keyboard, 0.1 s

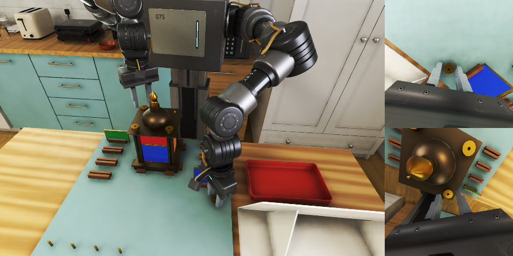R -161 401 634, 0 100 0, -87 0 -50, 34. L 72 579 392, 0 100 1, -47 0 88, 33. Base. Camera 610, 0 63 78, 100 -1 0

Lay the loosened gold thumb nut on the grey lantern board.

L> z6
